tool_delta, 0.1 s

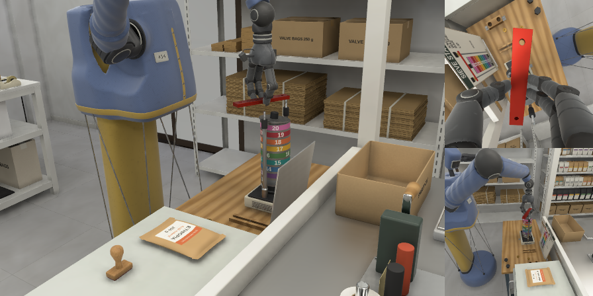R 116 388 1462, -1 100 -1, -46 0 89, 26, tips 0 -25 176, 15 24 178, -15 24 178. Base. Camera 1556, -1 36 93, 100 4 0

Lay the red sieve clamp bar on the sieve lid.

R473521504499499468485t500515494i500488496m500487496 B500500500
